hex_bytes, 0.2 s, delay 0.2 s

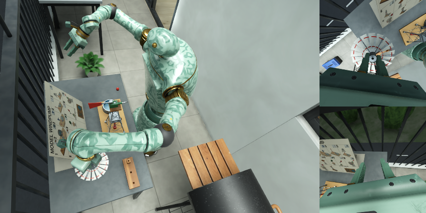R -365 826 830, -59 70 -41, -57 0 82, 43. L -116 770 201, 0 100 0, 46 0 89, 20. Base. Camera 1144, 17 83 53, 98 -20 0

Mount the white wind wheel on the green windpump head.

8008008008008008009AE800800800800800800FEF7AC6AF85B
